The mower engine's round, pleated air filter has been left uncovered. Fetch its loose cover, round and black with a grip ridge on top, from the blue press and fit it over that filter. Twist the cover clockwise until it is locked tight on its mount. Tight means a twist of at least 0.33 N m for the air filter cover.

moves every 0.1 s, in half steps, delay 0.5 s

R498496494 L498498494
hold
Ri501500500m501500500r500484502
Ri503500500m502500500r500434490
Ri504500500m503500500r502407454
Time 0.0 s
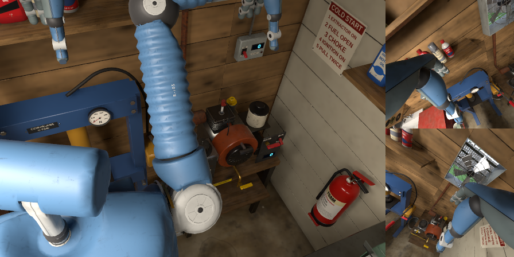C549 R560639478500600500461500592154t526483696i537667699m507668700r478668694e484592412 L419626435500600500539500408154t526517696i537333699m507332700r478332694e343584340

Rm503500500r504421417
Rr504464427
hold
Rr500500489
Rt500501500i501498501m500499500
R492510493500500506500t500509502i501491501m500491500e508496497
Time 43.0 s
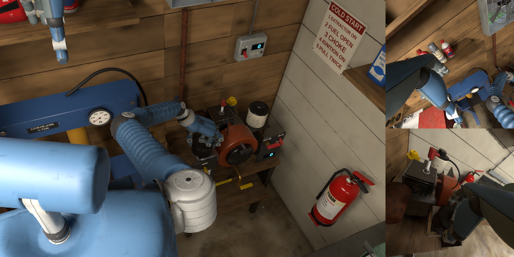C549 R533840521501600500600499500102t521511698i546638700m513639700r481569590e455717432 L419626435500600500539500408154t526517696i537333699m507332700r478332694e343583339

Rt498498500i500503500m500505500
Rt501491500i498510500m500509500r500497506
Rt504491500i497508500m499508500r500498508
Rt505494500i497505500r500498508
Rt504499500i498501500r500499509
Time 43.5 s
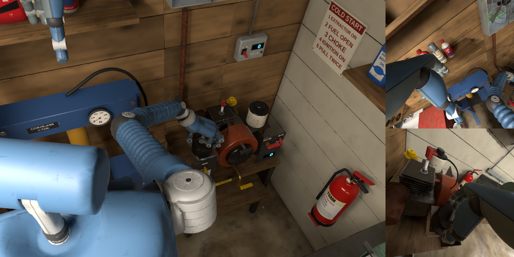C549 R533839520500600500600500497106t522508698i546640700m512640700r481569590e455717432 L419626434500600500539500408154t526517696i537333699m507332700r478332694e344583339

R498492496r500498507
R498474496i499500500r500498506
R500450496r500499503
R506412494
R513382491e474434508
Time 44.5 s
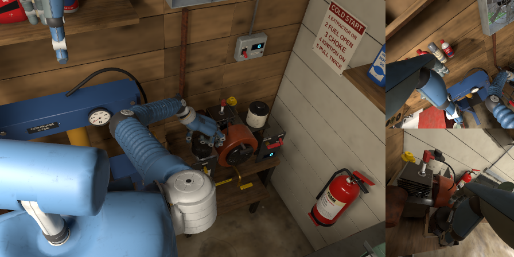C549 R533834520500600500600500496125t526499698i542650700m511651700r482564606e453713433 L419626435500600500539500408154t526517696i537333699m507332700r478332694e344583340

R558434472
R541460479
hold
hold
hold
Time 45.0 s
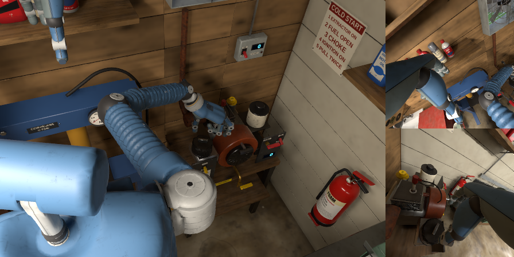C549 R541808516500600500600500496125t526499698i542650700m511651700r482564606e447695434 L418626435500600500539500408154t526517696i537333699m507332700r478332694e344583340

hold
hold
hold
hold
hold
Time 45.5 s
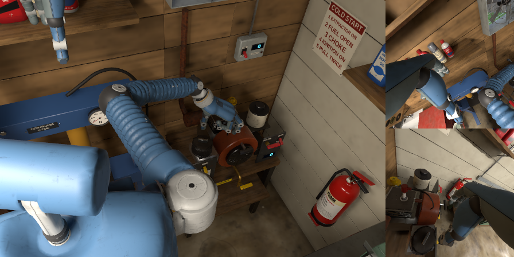C549 R549800513500600500600500496125t526499698i542650700m511651700r482564606e448688436 L419626435500600500539500408154t526517696i537333699m507332700r478332694e344583340

hold
hold
hold
hold
hold
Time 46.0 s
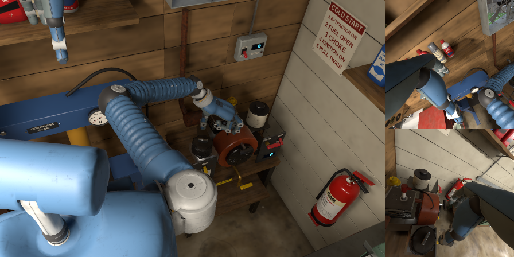C549 R549800513500600499600500496125t526499698i542650700m511651700r482564606e448689436 L419626435500600500539500408154t526517696i537333699m507332700r478332694e344583340

hold
hold
hold
hold
hold
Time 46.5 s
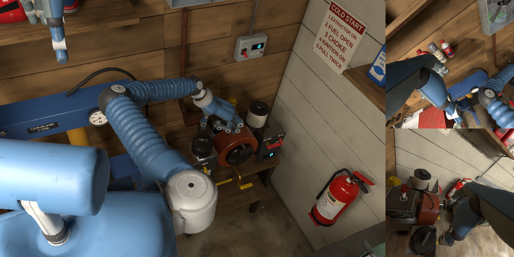C549 R549800513500600499600500496125t526499698i542650700m511651700r482564606e448689436 L418626435500600500539500408154t526517696i537333699m507332700r478332694e344583340

hold
hold
hold
hold
hold
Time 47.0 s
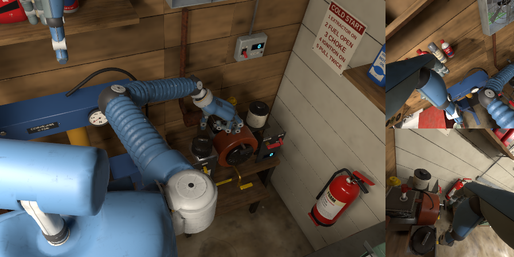C549 R549800513500600499600500496125t526499698i542650700m511651700r482564606e448689436 L418626435500600500539500408154t526517696i537333699m507332700r478332694e344583340

done
